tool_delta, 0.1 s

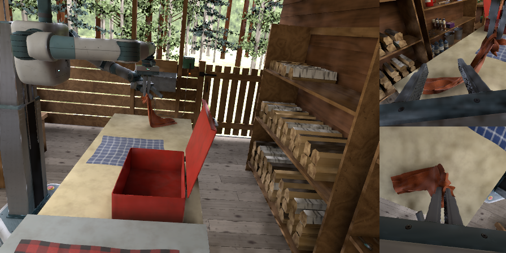R -218 385 1590, 0 100 1, -94 0 -33, 7. L -172 427 1726, 69 30 -66, -68 -3 -73, 69. Base. Camera 1386, 3 33 94, 100 -9 0

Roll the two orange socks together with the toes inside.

R530487478500500486498 L532525489501517499500 B500500500
